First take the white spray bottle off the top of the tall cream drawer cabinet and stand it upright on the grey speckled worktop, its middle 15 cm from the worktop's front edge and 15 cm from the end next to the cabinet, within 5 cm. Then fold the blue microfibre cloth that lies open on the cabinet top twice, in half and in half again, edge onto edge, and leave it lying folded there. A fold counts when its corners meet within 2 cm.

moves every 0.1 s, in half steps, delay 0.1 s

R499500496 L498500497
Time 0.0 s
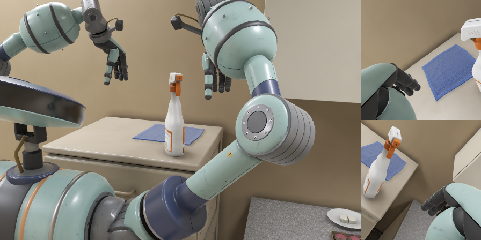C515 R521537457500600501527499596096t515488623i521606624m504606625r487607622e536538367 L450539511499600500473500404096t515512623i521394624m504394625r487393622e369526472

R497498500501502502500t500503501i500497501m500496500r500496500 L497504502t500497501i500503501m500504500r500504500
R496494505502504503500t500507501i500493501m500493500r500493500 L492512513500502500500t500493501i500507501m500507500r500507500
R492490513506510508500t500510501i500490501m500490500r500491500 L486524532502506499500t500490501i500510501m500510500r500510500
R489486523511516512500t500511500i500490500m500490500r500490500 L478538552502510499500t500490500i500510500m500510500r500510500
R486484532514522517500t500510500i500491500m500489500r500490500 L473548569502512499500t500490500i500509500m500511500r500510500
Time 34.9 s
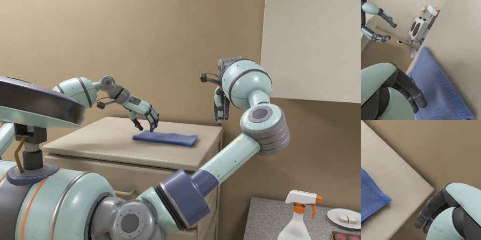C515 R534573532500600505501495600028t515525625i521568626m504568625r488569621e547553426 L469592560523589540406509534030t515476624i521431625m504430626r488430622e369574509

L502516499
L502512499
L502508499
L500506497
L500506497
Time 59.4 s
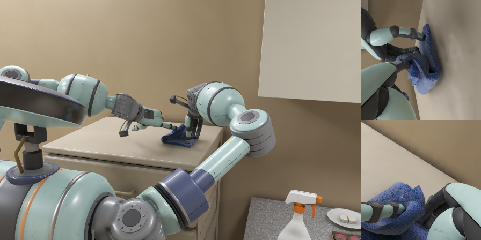C515 R509595546484598508515495599046t515516624i521577626m504577625r488578622e544560439 L473589549483557580402500479089t510512623i526357597m505460564r490462559e377541491

L512496482
Rt500499501 L513498483
L513500483
L512500486
R499504496
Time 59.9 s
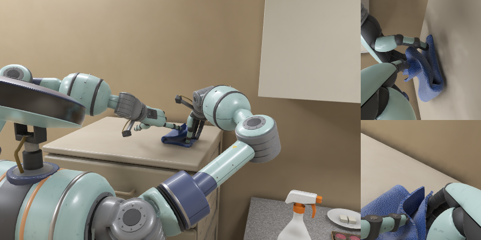C515 R509595546476597510515493599046t515516624i521577626m504577625r488578622e546562437 L476588545483557580402500479089t510512623i526357597m505460564r490462559e380540489

hold
hold
Rt500499500m499501500 L498498497
L499498496
hold
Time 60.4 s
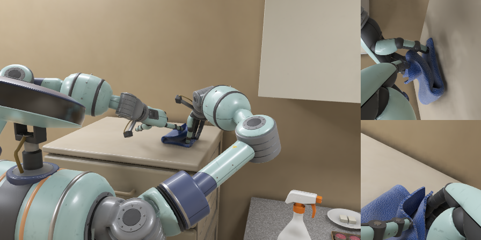C515 R509595546476597510515493599046t515516625i521577626m504577625r488578622e546562437 L477588544483557580402500479089t510512623i526357597m505460564r490462559e381540489

Rm500501500
hold
L499498496
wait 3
R500494497t499499500
R504488495 L500500497
R520486490 L503500498498498501500
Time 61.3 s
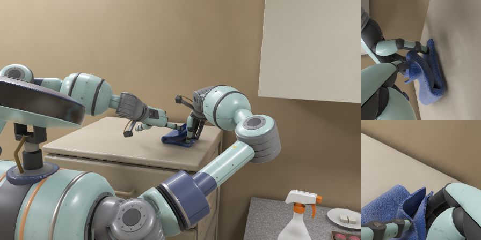C515 R510594546476597510515494599046t515516624i521577626m504578625r488578622e546562437 L477588544483557580402500479089t510512623i526357597m505460564r490462559e381540489

R536490484m501500500 L505502497
R550488481m500499500e501502502 L513504493
R555486478499500498500 L520510493
R556470472500496493500 L524514493
R553458467497492485500 L523518494
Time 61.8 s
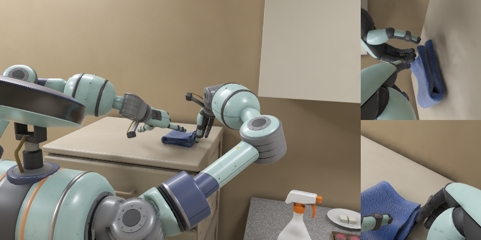C515 R519591543476597510515494599046t515516624i521577626m504577625r488578622e549561433 L480589544482558580402500478089t510512623i526357597m505460564r490462559e384541489

R548440463496490478500 L518516494
R539432462497488475500 L514514495
R528442467496488478500 L508504494
R519458474498492484500 L504496495
R510480486499496491500t500501500 L500482493
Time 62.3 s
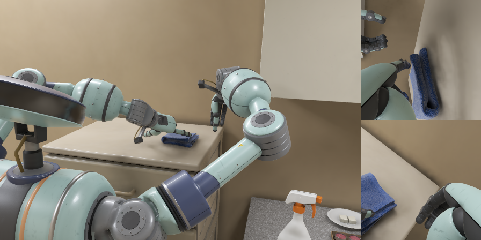C515 R532578535493600506505494600046t515516624i521577626m504577625r488578622e548557428 L485593543482558580402500478089t510512623i526357597m505460564r490462559e389543490

L496472491e504502499
R500500497 L493470487
L492476489
hold
L497494495
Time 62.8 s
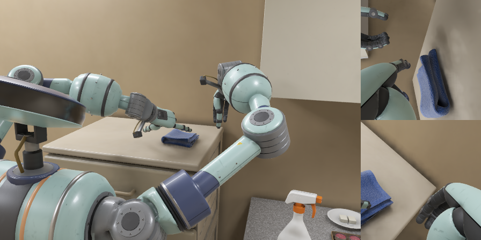C515 R534576534496600505503495600046t515516624i521577626m504577625r488578622e548556427 L484588542482558580402500478089t510512623i526357597m505460564r490462559e388540487

hold
hold
hold
hold
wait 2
L490480493t505493502i496532524m500492538r499497535
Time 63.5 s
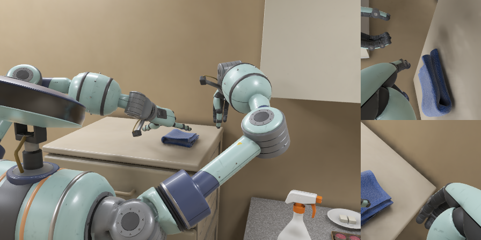C515 R533576534496600505503495600046t515516624i521577626m504577625r488578622e548556427 L484587542482558580402500478089t510512623i526357597m505460564r490462559e388540487

L481460487t505496501i495538527m499444561r497458562
L464442481492498499500t504501500i496526518m503439551r496433555
L450434475484496494500t500505499i498512506m501450519r498438523
L441436473474494491500m497477501r500472502e452496502
R497498495 L443452475469494491500t500502500r501489498e456502507
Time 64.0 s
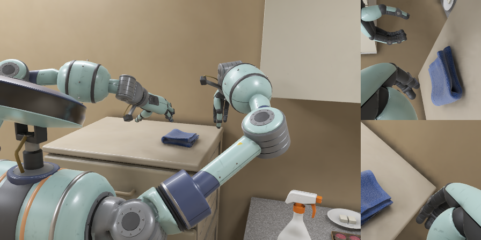C515 R534576534496600505503495600046t515516624i521577626m504577625r488578622e548556427 L476575538482564575403500477096t514511623i521392623m507401626r487400623e380536485

L444460476467492492500
L445464478467492492500t501500500
L449466480470492492500r500499500
L453470482473492493500
L464478484478494494500
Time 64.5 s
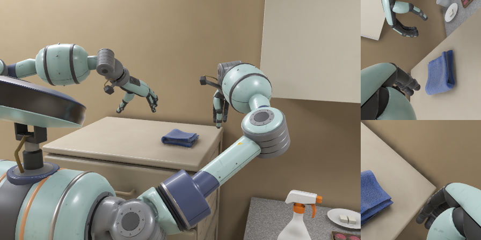C515 R533576534496600505503495600046t515516624i521577626m504577625r488578622e548556427 L462566532484584552405500470096t515512623i521394624m504394625r488393621e366535485

L476484487487496495500
L489492491493498497500
hold
hold
hold
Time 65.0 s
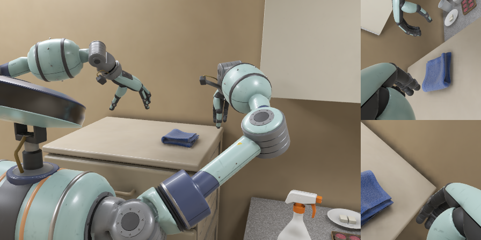C515 R533576534496600505503495600046t515516624i521577626m504577625r488578622e548556427 L458564530485589544405500468096t515512623i521394624m504394625r488393622e362536485

hold
hold
hold
hold
hold
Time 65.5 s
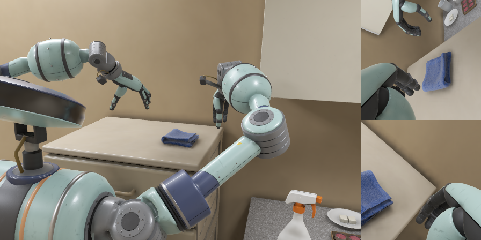C515 R533576534496600505503495600046t515516624i521577626m504577625r488578622e548556427 L458564530485588544405500468096t515512623i521394624m504394625r488393622e362536485

hold
hold
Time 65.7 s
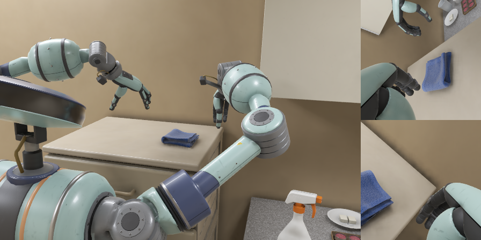C515 R533576534496600505503495600046t515516624i521577626m504577625r488578622e548556427 L458564530485588544405500468096t515512623i521394624m504394625r488393622e362536485

hold
hold
hold
hold
hold
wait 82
done
